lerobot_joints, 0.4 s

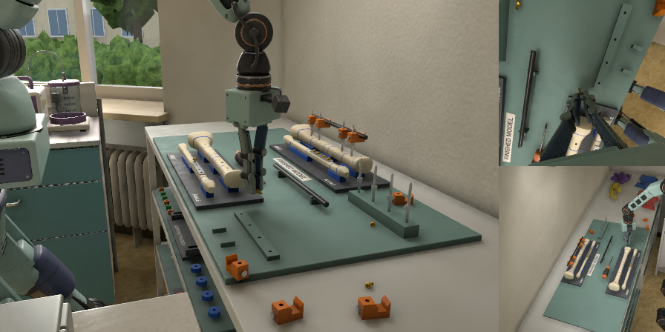R joints 15 33 -2 109 4 38 40, 476 -133 69, 0 2 -100, -87 -50 -1, 8. Torso joints 348. Base. Camera 190 -914 357, 32 90 -29, 94 -34 0
{"j1.pos": 15.5, "j2.pos": 33.3, "j3.pos": -2.2, "j4.pos": 109.1, "j5.pos": 3.8, "j6.pos": 38.0, "j7.pos": 39.6, "grip.pos": 6, "t1.pos": 348.1, "forward.pos": 0.0, "left.pos": 0.0, "turn_left.pos": 0.0}

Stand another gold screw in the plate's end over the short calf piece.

{"j1.pos": 35.1, "j2.pos": 33.0, "j3.pos": 7.5, "j4.pos": 106.7, "j5.pos": 27.3, "j6.pos": 59.0, "j7.pos": 25.9, "grip.pos": 6, "t1.pos": 348.0, "forward.pos": 0.0, "left.pos": 0.0, "turn_left.pos": 0.0}
